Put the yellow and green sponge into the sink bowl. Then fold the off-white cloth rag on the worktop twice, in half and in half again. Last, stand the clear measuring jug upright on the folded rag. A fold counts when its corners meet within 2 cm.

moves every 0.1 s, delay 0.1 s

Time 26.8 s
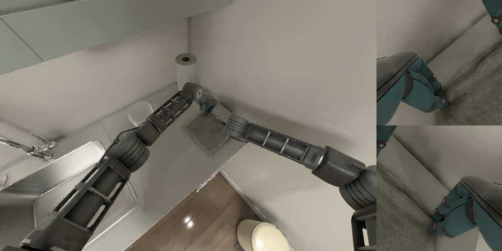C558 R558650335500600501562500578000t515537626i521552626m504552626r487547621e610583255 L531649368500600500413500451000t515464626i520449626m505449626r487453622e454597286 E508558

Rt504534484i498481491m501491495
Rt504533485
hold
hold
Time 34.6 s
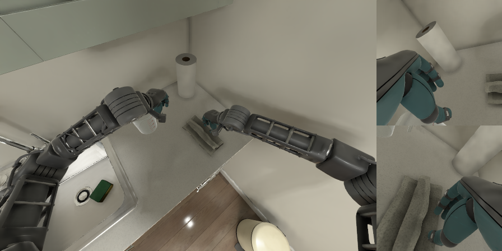C558 R526643337500600499454500589029t515524624i521569625m504569625r487570621e607578258 L476602333504598517478518404040t515481625i521426625m504426625r488425621e391600274 E508558

R494516496
R489509491
R485502488
R485498486
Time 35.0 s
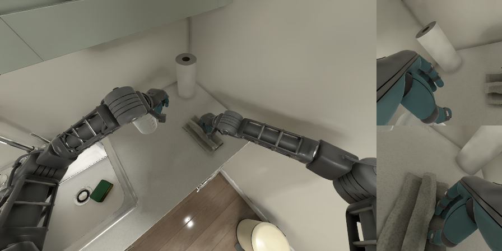C558 R523647335500600500455500589029t515524624i521569625m504569625r487570621e606580259 L476602333504598517478518404040t515481625i521426625m504426625r488425621e391600274 E508558

R484493486
R484489486e496493504
R487481489
R494475491500499500500
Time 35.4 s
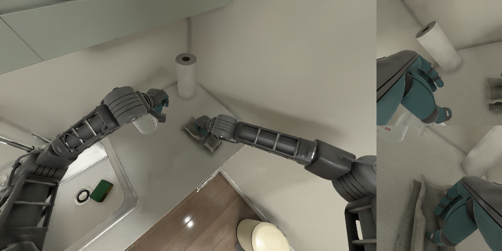C558 R508643329500600500454500589029t515524624i521569625m504569625r487570621e598579261 L468603333504598517478517404040t515481625i521426625m504426625r488425621e384601273 E508558

R510476487500495500500
R525484480500490500500
R535493475499488500500
R536500475499487500500
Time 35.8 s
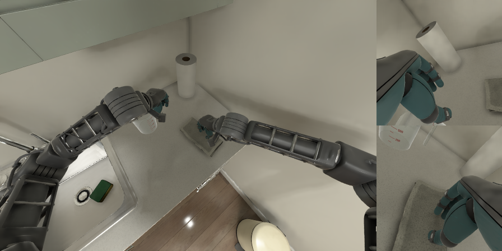C558 R517636321500600500444500583029t515524624i521569625m504569625r487570621e607574253 L468603333504598517478518404040t515481625i521426625m504426625r488425621e384601273 E508558

R529503481500489500500
R520503487500493500500
R510501493499496500500
hold
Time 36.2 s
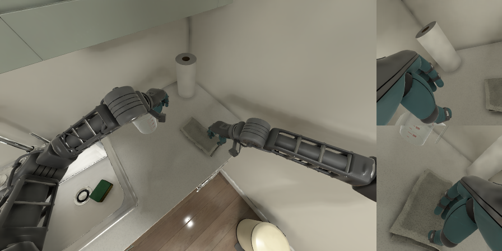C558 R525636315500600500436499576029t515524624i521569625m504569625r487570621e615574246 L468603333504598517478518404040t515481625i521426625m504426625r488425621e384601273 E508558

hold
R500500501
R500502501
R498509500500498500500
R495518500500495500500
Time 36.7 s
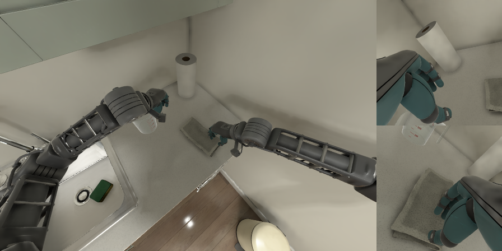C558 R526637315500600500435500576029t515524624i521569625m504569625r487570621e615574245 L468603333504598517478518404040t515481625i521426625m504426625r488425621e384601273 E508558

R493526500500493500500
R493529500500493500500
R496525500
R499517500501498500500
